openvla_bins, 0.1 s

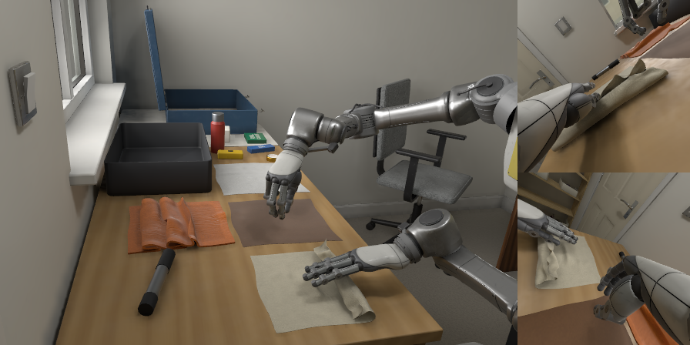R 61 95 1058, -9 95 29, -52 20 -83, 26, tips 15 29 134, 26 71 135, 7 72 135, -11 43 71. L 191 262 914, -40 88 27, 90 31 32, 40, tips 30 -105 101, 29 -155 105, 5 -166 110, -19 -157 105. Base. Camera 551, 5 -93 -36

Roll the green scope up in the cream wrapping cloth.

128 128 128 128 128 128 65 128 128 128 128 128 128 128 128 128 128 128 128 126 128 128 128 128 128 112 128 128 128 128 128 128 128 128 128 128 128 128 128 128 128
